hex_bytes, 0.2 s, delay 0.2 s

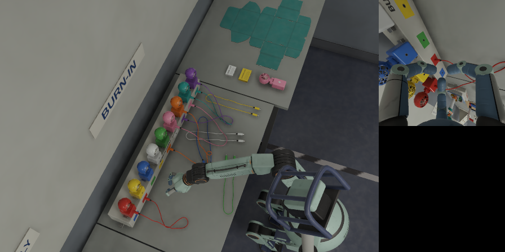R -165 1734 599, -58 81 2, 27 22 -94, 23, tips 0 -20 132, 17 10 133, -17 9 132. Base. Camera 1868, -4 88 47, 100 4 0

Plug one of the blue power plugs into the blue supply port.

8FC7367E07B48DE998D68800800800800800800800800800800800800
